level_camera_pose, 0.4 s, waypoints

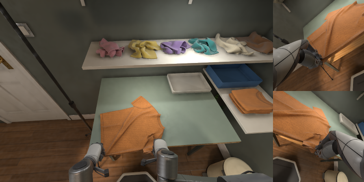R 107 721 161, -1 99 -14, 11 14 98, 0, tips 18 48 133, 26 55 136, 6 49 134, -11 52 131. L -194 736 155, 0 100 0, 6 0 -100, 0, tips 17 -44 135, 26 -54 136, 6 -53 136, -11 -51 131. Base. Camera 1575, 0 76 65, 100 0 0
R527680290499599486511514598000t500500500i500500500m500500500r500500500 L451684289500600500506500400000t500500500i500500500m500500500r500500500 B500500500

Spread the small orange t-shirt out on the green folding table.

R527681290499599486511514598000t503529484i493479490m500494495r500503500 L451684288t504466482i494519491m499510494r500497500
